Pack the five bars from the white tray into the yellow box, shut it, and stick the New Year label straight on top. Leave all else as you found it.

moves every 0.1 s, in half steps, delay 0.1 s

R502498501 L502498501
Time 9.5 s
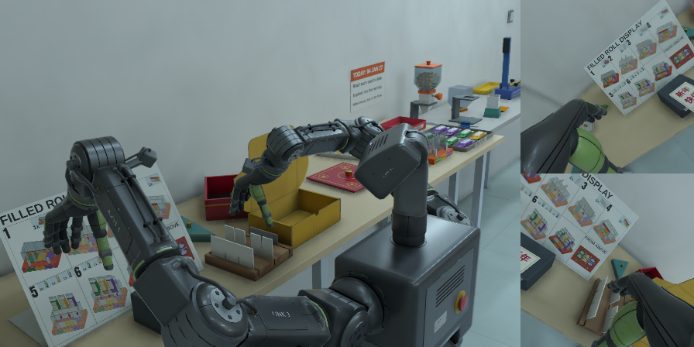C520 R485643553501600501427500568096t515488623i521606624m504606625r487607622l472604602e559607587 L416617461501600500573499432096t515512623i521394624m504394625r487393622l472396602e473611399

R502496501 L502494501
R502488501e498490499 L502488501e500490500
R502478501e498478499 L504478502e498480499
R502468501e498468499 L504466502e499470497
R504460502e498460499 L502458501e500462500
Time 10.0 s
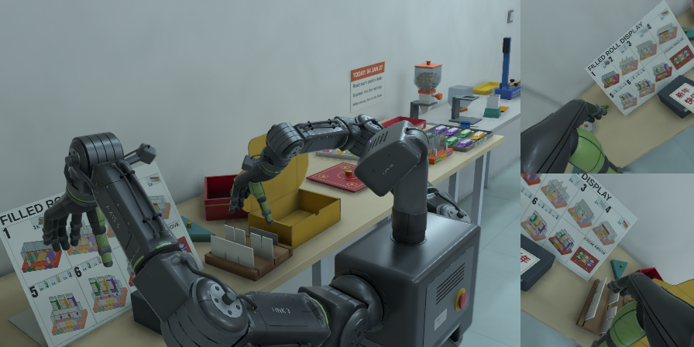C520 R485641553501600501427500568096t515488623i521606624m504606625r487607622l472604602e559605587 L416615461501600500573499432096t515512623i521394624m504394625r487393622l472396602e473609399

R504450502e499456497 L502450501e501456503
R502446501e500454496 L502446501e500452504
R503452499e497456496 L502450501e501456503
R503458499e498458499 L502456501e500460500
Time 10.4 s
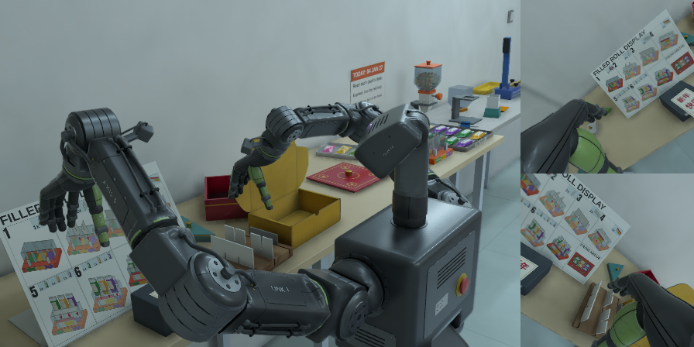C520 R485631553501600501427500568096t515488623i521606624m504606625r487607622l472604602e559596587 L416605461501600500573499432096t515512623i521394624m504394625r487393622l472396602e473599400

R502460501e498460499 L504458500e499462497
R502456501e498458499 L504456500e501460498
R502454501e498458499 L502454501e500458500
R502458501e498458499 L502458501e498460499
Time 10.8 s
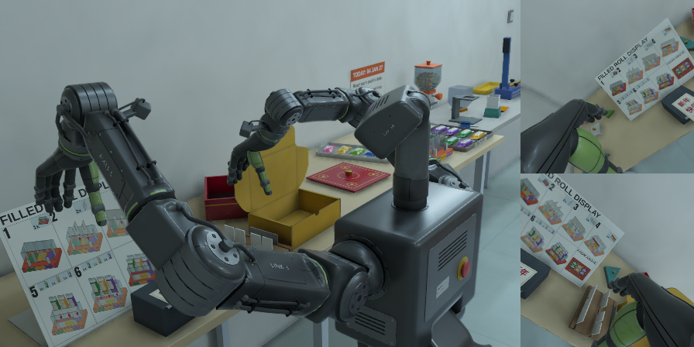C520 R485621553501600501427500568096t515488623i521606624m504606625r487607622l472604602e559585587 L416594461501600500573499432096t515512623i521394624m504394625r487393622l472396602e473588400

R504458502e498458499 L504456502e498460499
R504456500e498456499 L504454500e500458500
R503456499e498456499 L503456499e501460498
R503456499e498456499 L503456499e498460499
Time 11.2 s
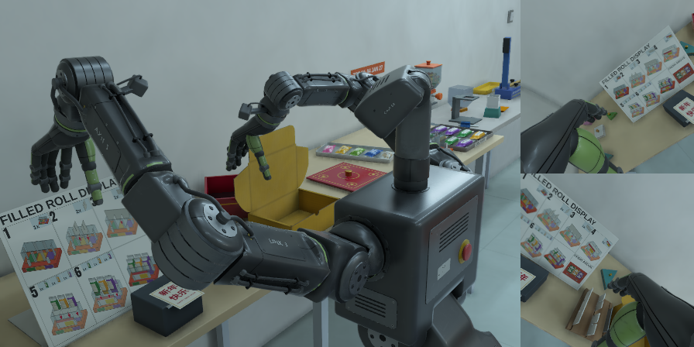C520 R485613553501600501427500568096t515488623i521606624m504606625r487607622l472604602e559578587 L416586462501600500573499432096t515512623i521394624m504394625r487393622l472396602e473581400

R502456501e498456499 L502456501e498460499
R504454502e498456499 L504452502e500456500
R504454502e498456499 L504454502e500458500
R504454500e498456499 L504454500e500458500
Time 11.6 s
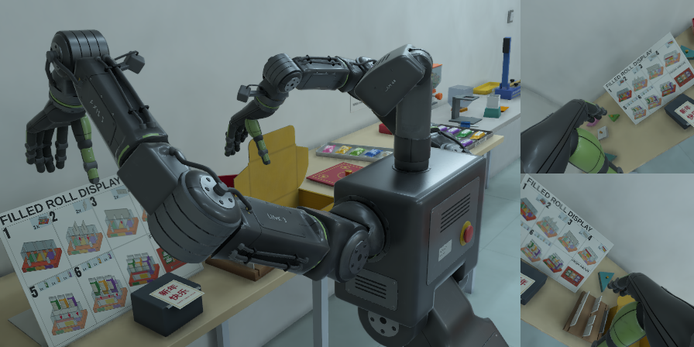C520 R485602553501600501427500568096t515488623i521606624m504606625r487607622l472604602e559566587 L416576462501600500573499432096t515512623i521394624m504394625r487393622l472396602e473569400

R504454500e499456497 L504454500e500458500
R503458499e498458499 L504456500e500460500
R503460499e498460499 L504458500e498462499
R503460499e498460499 L503460499e499464497
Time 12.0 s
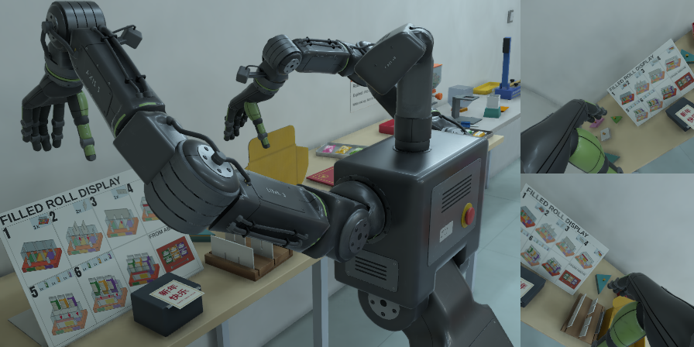C520 R485593553501600501427500568096t515488623i521606624m504606625r487607622l472604602e559557587 L416567462501600500573499432096t515512623i521394624m504394625r487393622l472396602e473560400

R504466500e497462501 L503464499e497466496
R504476500e497470501 L504474500e498476495
R504486502e497484501 L504486500e499488497
hold
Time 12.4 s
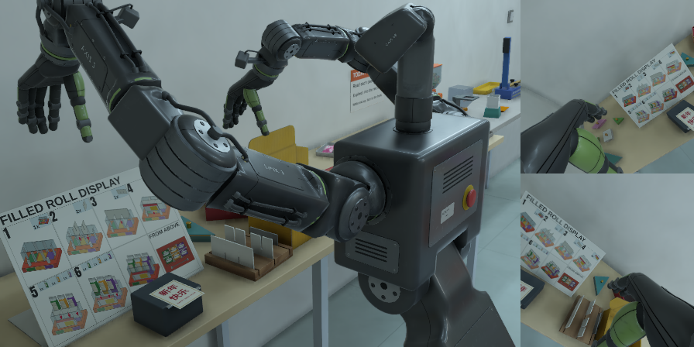C520 R485587553501600501427500568096t515488623i521606624m504606625r487607622l472604602e559551587 L416561462501600500573499432096t515512623i521394624m504394625r487393622l472396602e473555399

R504496500
hold
hold
hold
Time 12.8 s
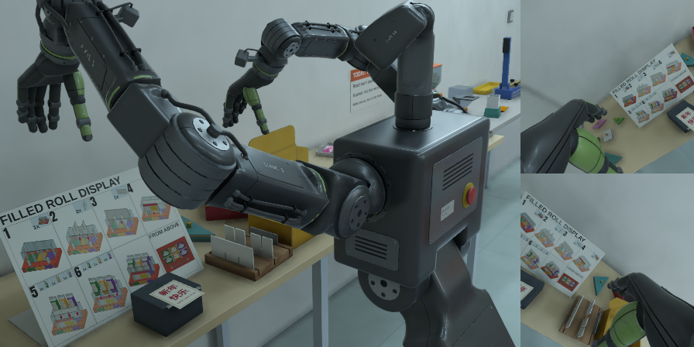C520 R485587553501600501427500568096t515488623i521606624m504606625r487607622l472604602e559551587 L416561461501600500573499432096t515512623i521394624m504394625r487393622l472396602e473555399

R515506510500502500500t500511501i500489501m500488500r500488500l500491504 L504496502
R532516520500506500500
R557532539499514502500t500513501i500487501m500488500r500489500
R577546553499518502500t500512500i500489500m500488500r500489500l501493503
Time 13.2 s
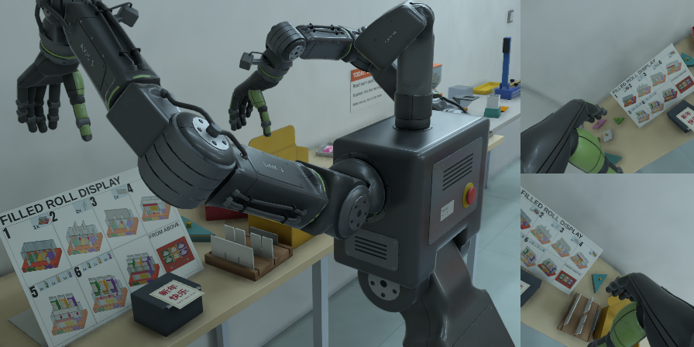C520 R491591557501600500430500572080t515499624i521594626m504595625r488595622l472596606e564553592 L415561461501600500573499432096t515512623i521394624m504394625r487393622l472396602e473555399

R589556563500520500500t500512500i500489500m500488500r500488500l501486503
R595558566500522500500t500512500i500490500m500488500r500488500e579530543
R595560566500524500500t500501500i500501500m500499500r500494500l500494501e587534540
R593560565500524500500t500507500i500497500m500499500r500495500l500497500e588540534
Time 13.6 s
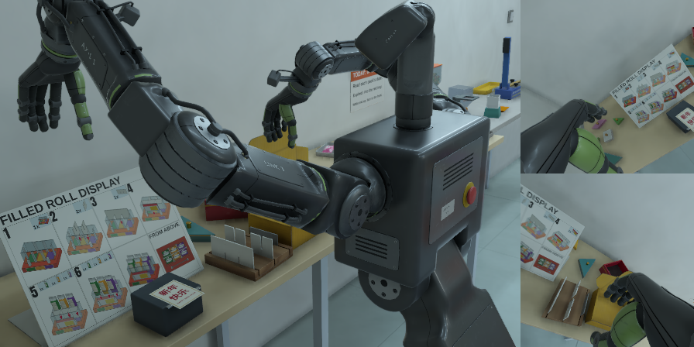C520 R510604571500600500443500582055t515512625i521583626m504582625r488582622l473583609e582560602 L416560462501600500573499432096t515512623i521394624m504394625r487393622l472396602e473555399

R593560565501522498500t500503500i500496500m500496500e593546527
R593558565501522498500i500496500m500495500e599548521
R595560566500522500500i500500499m500499500e606554511
R596560568500522500500t500508499i500496499m500499499r500499500e615558502
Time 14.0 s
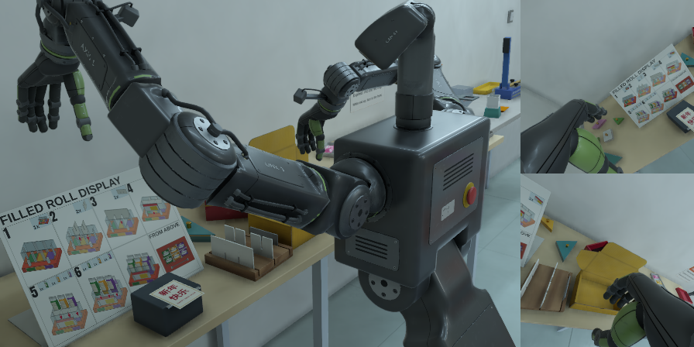C520 R530617585500600500457500590050t515515625i521580626m504579625r488579622l473581609e604571606 L416560462501600500573499432096t515512623i521394624m504394625r487393622l472396602e473555399

R596560568500522500500t500499500i500499500m500499500e613560488
R595560566501522498500t500505499i500496500m500497499
R595560566501524498500t500497500i500500501m500499500
R593558565500524500500
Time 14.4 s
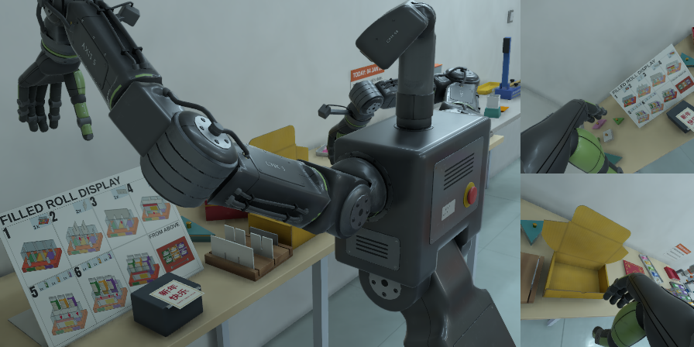C520 R547629597500600500471500596044t515518624i521577625m504578625r488578622l473581609e623581604 L416560462501600500573499432096t515512623i521394624m504394625r487393622l472396602e473555399

R589556560502522501500i500501500
R582550555502518501500
R561536540500514500500
R536522526500510500500
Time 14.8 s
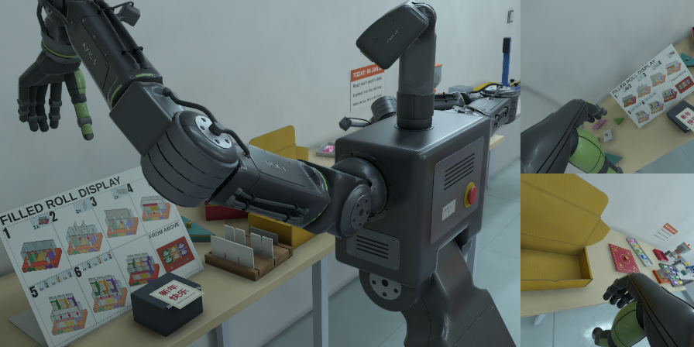C520 R567641610499600499486501599047t515516624i521578625m504578625r488578622l473581609e647592590 L416560462501600500573499432096t515512623i521394624m504394625r487393622l472396602e473555399

R516510512
hold
hold
hold
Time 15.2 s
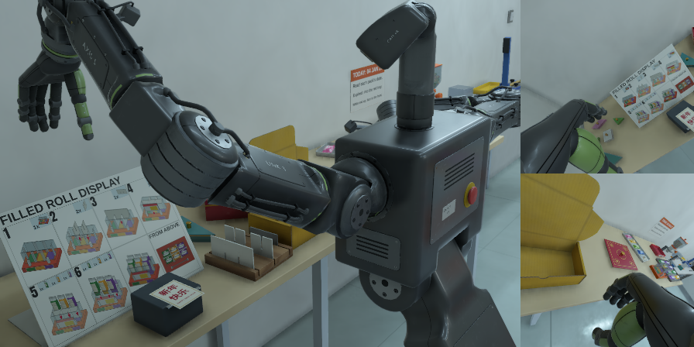C520 R569643612500600500488500599047t515516624i521578625m504578625r488578622l473581609e649593589 L416560462501600500573499432096t515512623i521394624m504394625r487393622l472396602e473555399

hold
R500498500
R500496500
hold
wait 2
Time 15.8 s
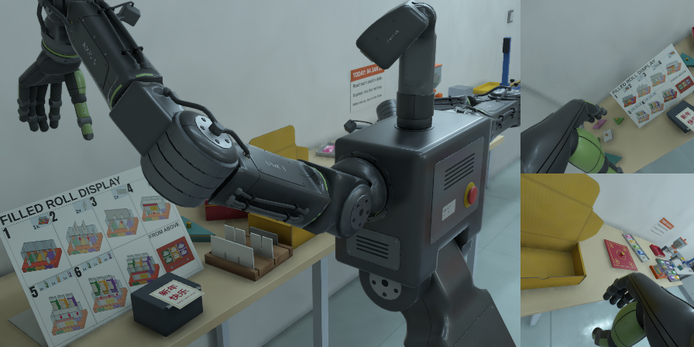C520 R568642612500600500488500599047t515516624i521578625m504578625r488578622l473581609e649593589 L416560462501600500573499432096t515512623i521394624m504394625r487393622l472396602e473555399

hold
L500504496500498500500
L494512490500494500500
L489524486498492499500
R500498500 L485534480499490497500e502516486
L483544476499486497500e507520481
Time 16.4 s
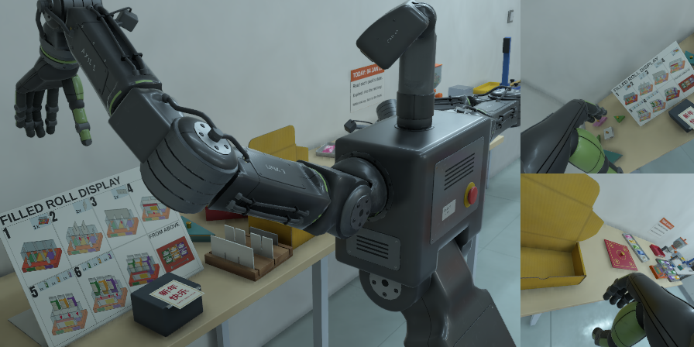C520 R569643612499600500488500599047t515516624i521578625m504578625r488578622l473581609e649593589 L414564460502600500576498435096t515512623i521394624m504394625r487393622l472396602e473558397

L481554475499484497500e502528481
L481566475497484496500e501536480
L480574477497484496500e498540481
L483582485498484495500e494544484
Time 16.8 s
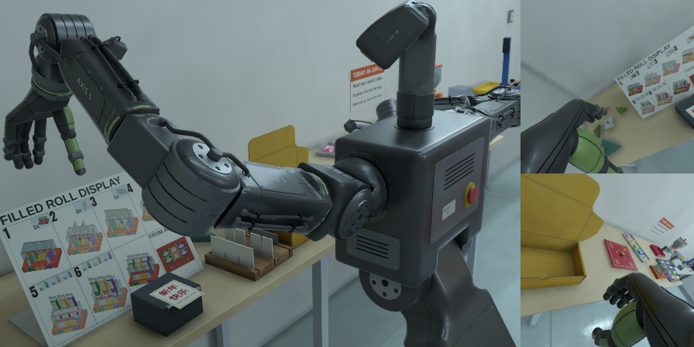C520 R568642612499600500488500599047t515516624i521578625m504578625r488578622l473581609e649593589 L410577454504600499583496444096t515512623i521394624m504394625r487393622l472396602e473565393

L485590495498486495500e494548486
L489594504497488496500e488550492
L496596518497492496500
L503596530e485552499
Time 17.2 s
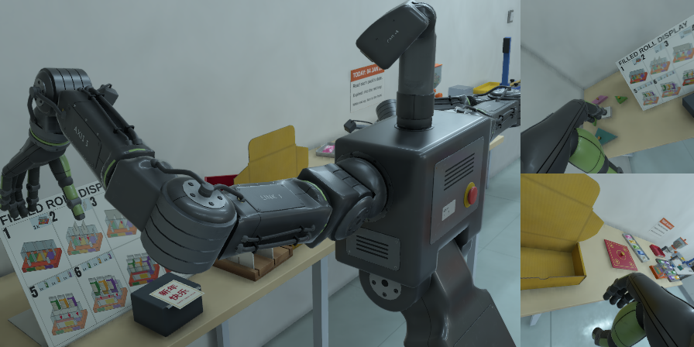C520 R568642612500600500488500599047t515516624i521578625m504578625r488578622l473581609e649593589 L407597454508600498588492452096t515512623i521394624m504394625r487393622l472396602e471576391

L509594542e482550505
L516588554500502500500e478552509
L523582562500506500500e475546515
L528572571501510503500e474538521
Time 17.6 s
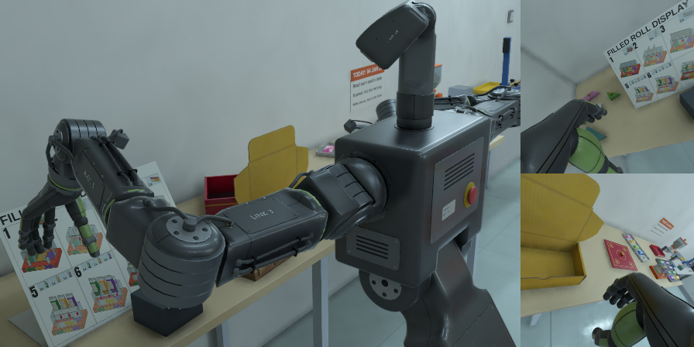C520 R568642612499600500488500599047t515516624i521578625m504578625r488578622l473581609e649593589 L409615463509600497588491453096t515512623i521394624m504394625r487393622l472396602e468584391

L535564575501512503500
L540554575503514504500
Re500502500 L543546572503514504500e476524526
L543538567503514504500e477516524
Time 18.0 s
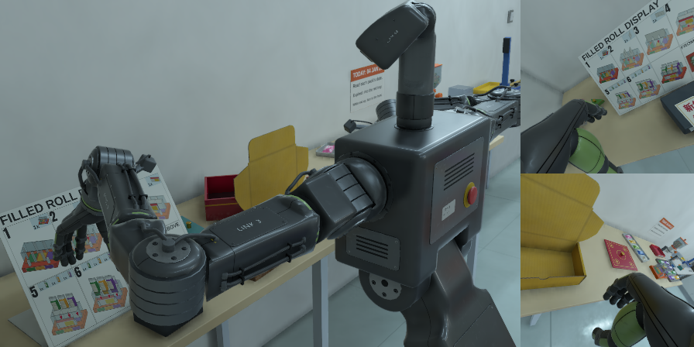C520 R568642612500600500488500599047t515516624i521578625m504578625r488578622l473581609e649593589 L416629479506600497583493445096t515512623i521394624m504394625r487393622l472396602e462593396

L542526560504514506500e480512524
L542526551503514504500e481508520
L536518544503512504500
L530510534503510504500
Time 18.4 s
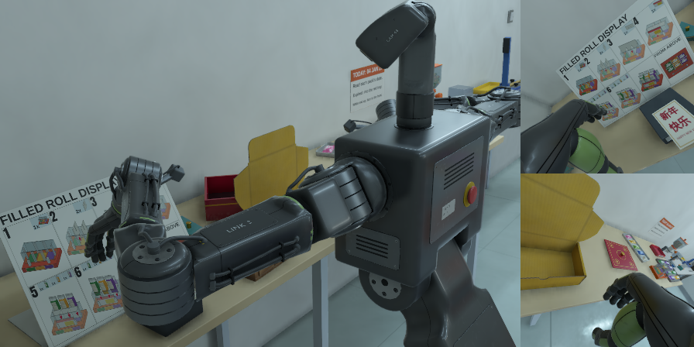C520 R568643612500600500488500599047t515516624i521578625m504578625r488578622l473581609e649593589 L424636493502600499577497436096t515512623i521394624m504394625r487393622l472396602e458596402

L524510525501508503500
L515506514502506501500
L508502506
hold
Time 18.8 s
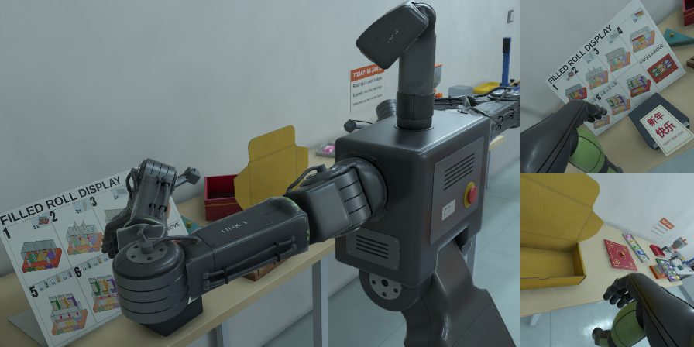C520 R568643612500600500488500599047t515516624i521578625m504578625r488578622l473581609e649593589 L429638499500600500573500432096t515512623i521394624m504394625r487393622l472396602e456597405

hold
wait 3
L502496496
hold
hold
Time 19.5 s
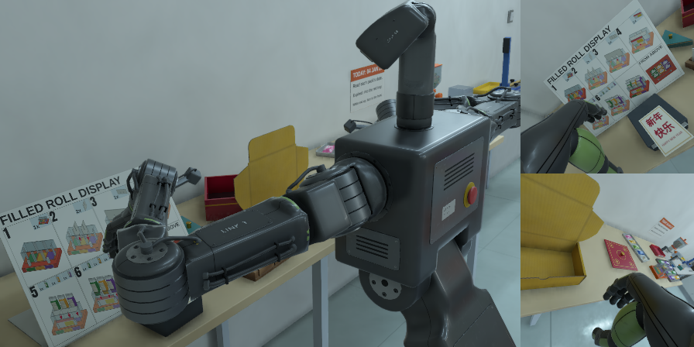C520 R568643612500600500488500599047t515516624i521578625m504578625r488578622l473581609e649593589 L430638499500600500573500432096t515512623i521394624m504394625r487393622l472396602e456597405

hold
B500499501
B499495503
B498489506
B498483510
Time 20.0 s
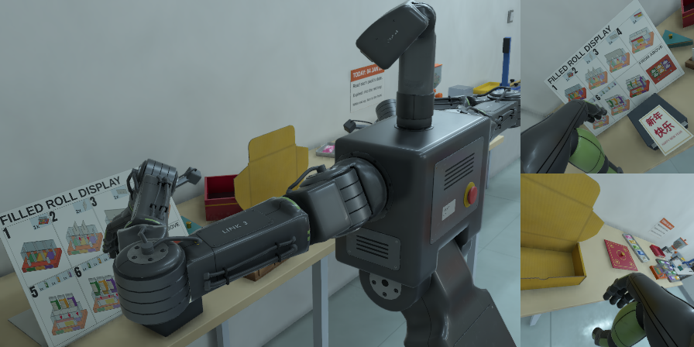C520 R568642612500600500488500599047t515516624i521578625m504578625r488578622l473581609e650593591 L430638498501600500573500432096t515512623i521394624m504394625r487393622l472396602e458597405

R507500503500500500500 B497478514
B496473517
B495467519
B495462522
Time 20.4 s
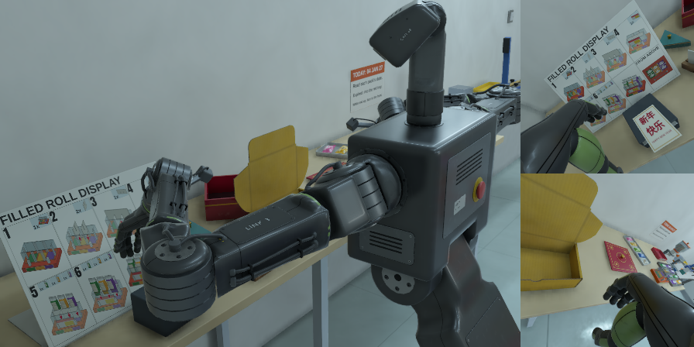C520 R570642618500600500484500599047t515516624i521578625m504578625r488578622l473581609e652593599 L436638499500600500576500435096t515512623i521394624m504394625r487393622l472396602e467597407

B494458526
B494454529
B494449531
B493445533
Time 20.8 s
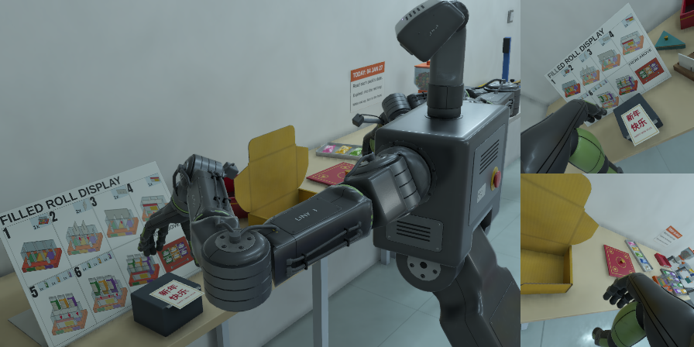C520 R574642630500600500477500597047t515516624i521578625m504578625r488578622l473581609e657593616 L449638501500600500580500441096t515512623i521394624m504394625r487393622l472396602e487597411

B493442535
B492440536
R502500501 B492437537
B492435539
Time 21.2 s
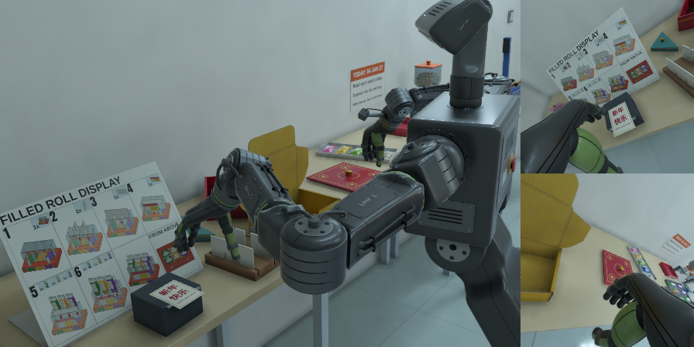C520 R578642646500600500467500594047t515516624i521578625m504578625r488578622l473581609e661593641 L467638505500600500586500449096t515512623i521394624m504394625r487393622l472396602e513597419

B492433541
B492433541
B492432541
L500498500 B492432541
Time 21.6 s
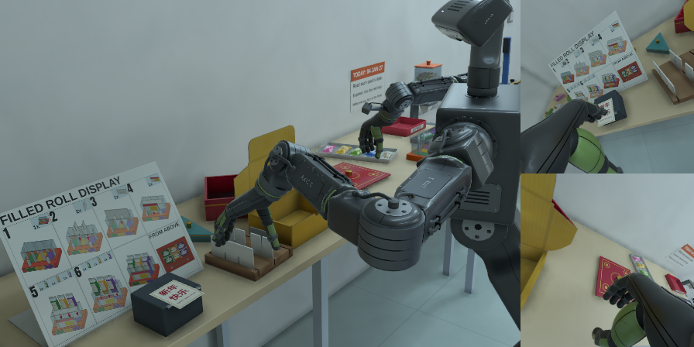C520 R580642665500600500456500590047t515516624i521578625m504578625r488578622l473581609e663593671 L487638512500600500592500460096t515512623i521394624m504394625r487393622l472396602e543597432

B492432541
B492433541
B492434540
B492436539
